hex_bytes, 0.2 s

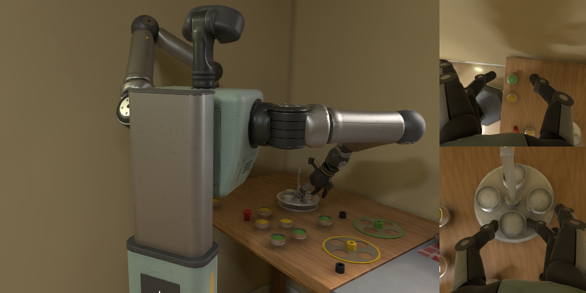R 367 515 1407, -32 81 49, 84 1 54, 44, tips 0 -33 145, 23 78 145, 0 29 146, -23 80 144. L -108 283 1523, -29 87 40, 81 0 59, 59, tips 0 40 145, 23 -101 131, 0 -38 147, -23 -102 129. Base. Camera 582, 0 22 98, 100 -1 0

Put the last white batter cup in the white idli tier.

7E07FF820800800800C3980080080080080080080080080080080080080080080080080080086C800800800800800800800800800800800800800800800
